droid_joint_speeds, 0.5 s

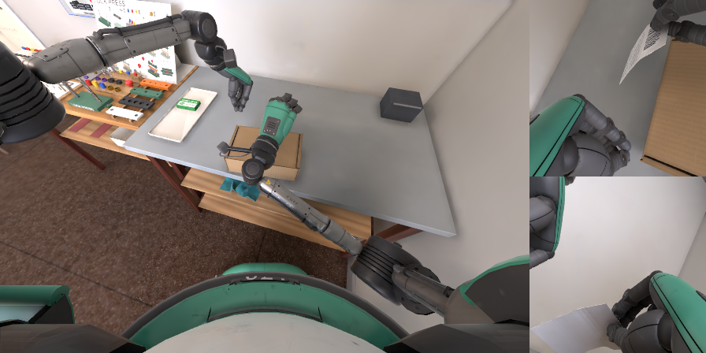R joints 25 7 -53 99 -82 -79 77, 546 -56 986, 82 -42 -39, 36 -15 92, 0, tips 15 44 123, 20 55 125, 4 56 125, -12 51 121, -28 54 109. L joints 96 27 -94 67 98 -62 -15, 606 84 947, -13 18 -98, -59 78 22, 0, tips 15 -41 124, 21 -51 126, 4 -49 125, -12 -51 122, -27 -53 110. Torso joints 267. Base. Head 0 52. Camera 116 0 1306, 53 0 -85, 0 -100 0

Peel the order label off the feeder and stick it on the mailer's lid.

[0.01, -0.07, -0.06, -0.06, -0.06, -0.02, 0.01, 1.00, 0.000, 0.000, 0.000, 0.000, 0.000, 0.000, 0.000, 0.000, 0.000, 0.000, 0.000, 0.000, 0.000, 0.000, 0.000, 0.00, 0.00, 0.00, 0.00, 0.00, 0.00, 0.00, 1.00, -0.002, 0.001, 0.000, 0.000, 0.000, 0.000, 0.000, 0.000, 0.000, 0.000, 0.000, 0.000, 0.000, 0.000, 0.000, 0.000, 0.000, 0.000, 0.000, 0.00, 0.00]
